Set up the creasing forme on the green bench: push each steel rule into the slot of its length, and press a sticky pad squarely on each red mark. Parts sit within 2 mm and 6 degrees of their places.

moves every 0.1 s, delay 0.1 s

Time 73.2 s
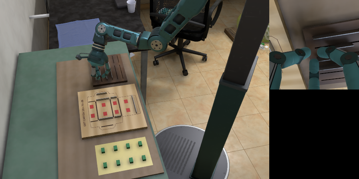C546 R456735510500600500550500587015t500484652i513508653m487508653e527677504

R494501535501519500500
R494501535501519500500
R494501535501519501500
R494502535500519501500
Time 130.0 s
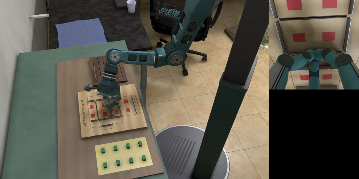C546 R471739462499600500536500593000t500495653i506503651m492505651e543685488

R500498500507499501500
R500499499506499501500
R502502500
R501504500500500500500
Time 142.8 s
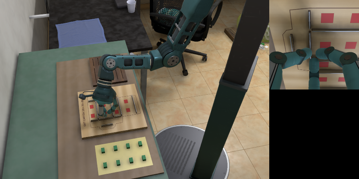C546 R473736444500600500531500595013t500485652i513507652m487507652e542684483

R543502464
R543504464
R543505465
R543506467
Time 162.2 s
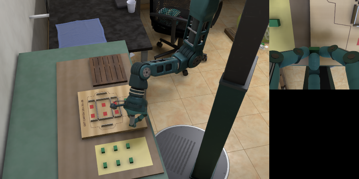C546 R499736440500600499531501595011t500482652i516509652m503498642e562688489

R486502546
R488502541
R491503531
R494503521
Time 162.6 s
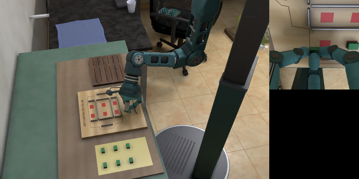C546 R495736456500600499531501595011t500482652i516509652m503498642e563688491

R497507510
R499509503
R500507500
hold
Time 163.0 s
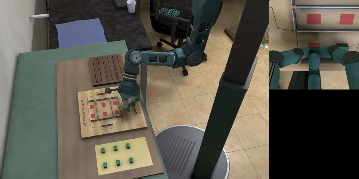C546 R494739460500600500531500595011t500482652i516509652m503498642e563688491

hold
hold
R499502500
R499505500
R499505499
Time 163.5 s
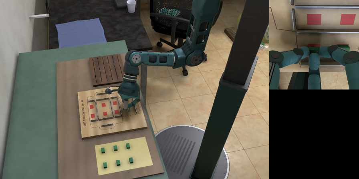C546 R494740460500600500531500595011t500482652i516509652m503498642e563688491

R500504499
R500504500
R500504501
R500502500
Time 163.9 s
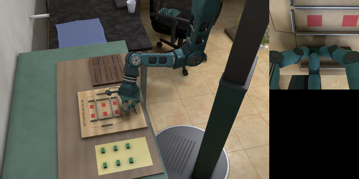C546 R494742460500600500531500595011t500482652i516509652m503498642e563688491

R500501500500501500500t500501501i499500501
Rt500502502
Ri498499502m500500501
Rt500492501i505503501
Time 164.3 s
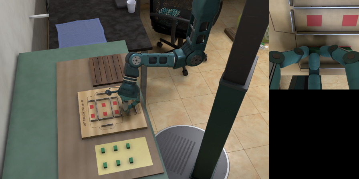C546 R494742460500600500531500595012t500481654i517510653m503498642e564688491

Rt500490498i508504499
Ri507504499
Rt500493497i507504498m499500499
Rt500499500i501501500m499501500
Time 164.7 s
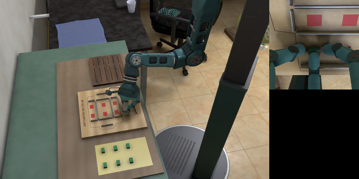C546 R494742460500600500531500595023t500472652i523513653m504498642e564688491

Rt500502501i498499500
Rm498501502
R500501500i495497500
Rt500501500i494497501m499501503
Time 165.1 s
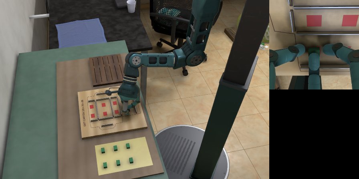C546 R494742460500600500532500595022t500473653i523513652m503498642e564688491

Ri497498501
Rm499501504
Ri502501500
Ri504502499m498501503
R499501500i503502499m496502502
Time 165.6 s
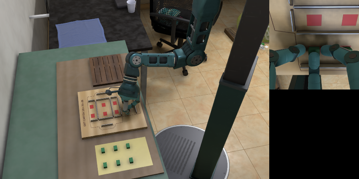C546 R494742460500600500532500595020t500474652i520511653m505497643e564688491

R499497500m495503501
R499492500m495503501
R500487497m498501499
R501486493m502499499
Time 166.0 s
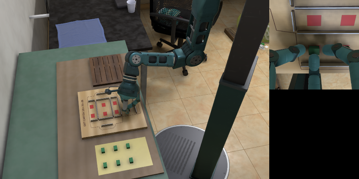C546 R494739459500600500532500595018t500474652i522513652m500500644e563688491

R501491483t500501500m503498499
R501496472500499500500
R501499459
R501500449
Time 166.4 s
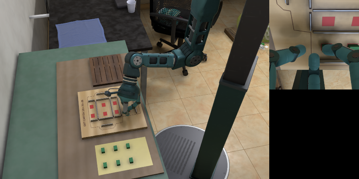C546 R494737451500600500531500595020t500475652i522513652m503498643e561688490

R502503443
R502504443
R502506443
R502508446
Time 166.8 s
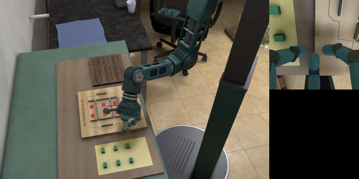C546 R494738428500600501531499595020t500475652i522513652m503498643e554687484

R502508458
R501507474
R500509489
R500511498
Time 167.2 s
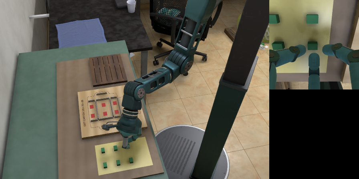C546 R495741412500600501531499595020t500475652i522513652m503498643e548684475

R500511501
R500509501
R500505500
hold
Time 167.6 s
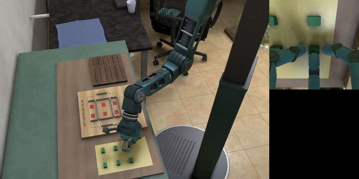C546 R495745412500600500531500595020t500475652i522513652m503498643e548684474

hold
hold
Rt500508500i493496500
hold
hold
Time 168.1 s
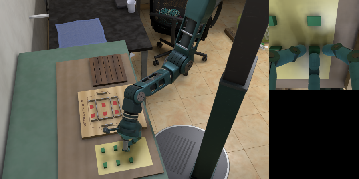C546 R495745412500600500531500595018t500477653i521512653m503498643e548684475

Rt500503500
Rt500504499i496498499
Rt500505499i495497499
Rt500506498i493496498
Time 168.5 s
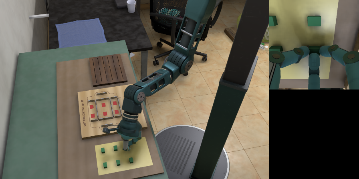C546 R495745412500600500531500595012t500481653i517510653m503498643e548684475

Rt500506497i492495497
R500501500t500506496i491495495
hold
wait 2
R500495500
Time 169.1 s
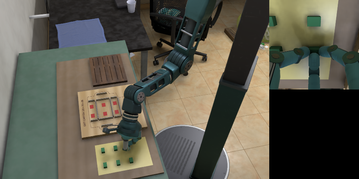C546 R495746412500600500531500595010t500482652i516509653m503498643e548684475

R500489501
R499483503
R498481507
R495485514
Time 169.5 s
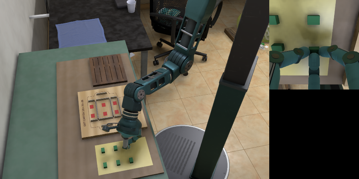C546 R495742413500600500531500595010t500482652i516509653m503498643e548684475

R493492523
R489495535
R487496543
R485496548
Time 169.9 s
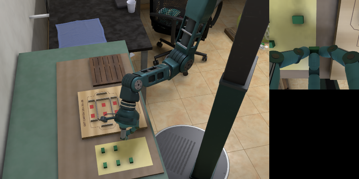C546 R492737422500600500531500595010t500482652i516509653m503498643e549685479

R486497548
R485498548
R485500548
R485501548
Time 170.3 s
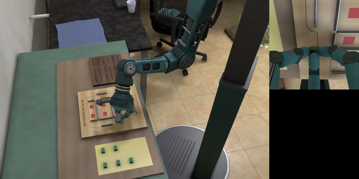C546 R486736442500600499531501595010t500482652i516509653m503498643e552686485

R486501547
R487502544
R488502539
R491502529
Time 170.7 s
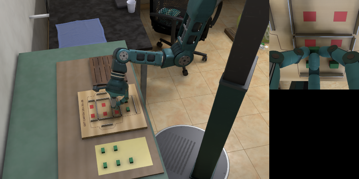C546 R480736464500600499531501595010t500482652i516509653m503498643e550686490

R494503519
R497507509
R499509503
R500507500
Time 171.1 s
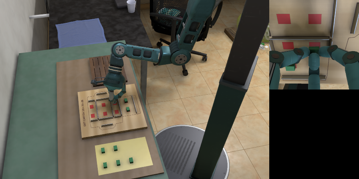C546 R478738470500600499531500595010t500482652i516509653m503498643e549686491

R500503500
hold
hold
R500502500
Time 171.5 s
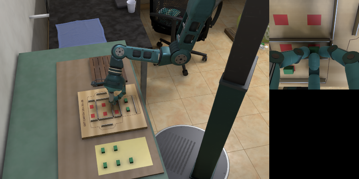C546 R478740471500600500531500595010t500482652i516509653m503498643e549686491

R500504500
R501505500
R500504500
R500504500
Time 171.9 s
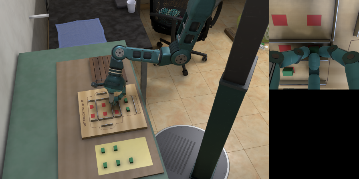C546 R478741471500600500531500595010t500482652i516509653m503498643e549686491

R500504500
hold
hold
Rt500493500i506503500
Rt500488500i508504500
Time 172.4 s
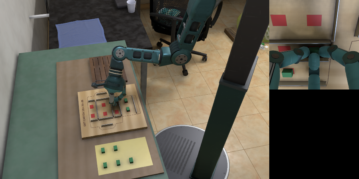C546 R478742471500600500531500595010t500482652i516509652m503498643e549686491

Rt500487500i507504499
Rt500495500i505503500
Rt500503500i502501501
Rt500506500i501501503m499500502
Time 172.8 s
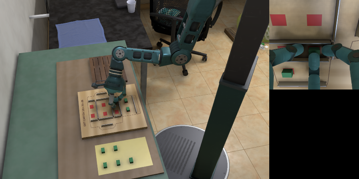C546 R478742471500600500531500595023t500470652i522512651m504498642e549686491

Rt500505500i498499502
Ri498499502m499501502
Ri498499501m499501502
Rm498501502
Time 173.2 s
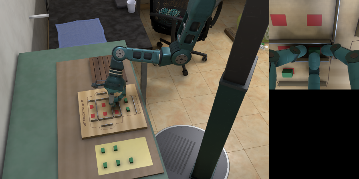C546 R478742471500600500531500595018t500476652i520512653m504498642e549686491

Ri500500499
Ri501501497
R500501500m498501501
R500496500i501501499m497502501
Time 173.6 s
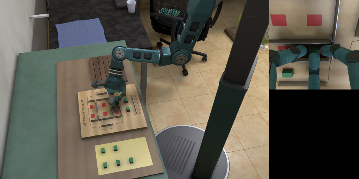C546 R478742471500600500531500595018t500476652i520511652m504498642e549686491

R500491500i501500501
R500487497m499500500
R502487493t500499501i501500501m502499499
R505491484
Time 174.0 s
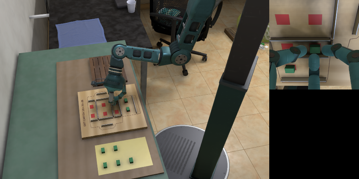C546 R478738469500600500531500595017t500476652i521512652m502499643e549686490

R508496474
R511499462t500499500
R513499452
R515500447
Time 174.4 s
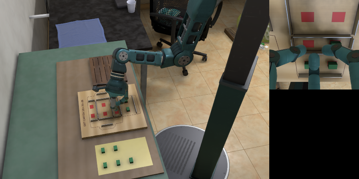C546 R482736455500600500531500595019t500475652i521512652m503498642e551686488

R515500447
R515501448
R515502448
R515503447
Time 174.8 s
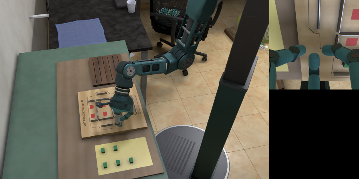C546 R487737435500600501531499595020t500474652i521512652m503498642e551686484

R515503447
R516504447
R515504448
R514504452
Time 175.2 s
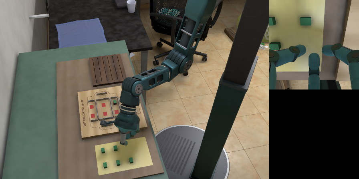C546 R494738413500600501531499595020t500474652i521512652m503498642e548684476

R512505457
R510505468499499500500
R506504479
R503507490
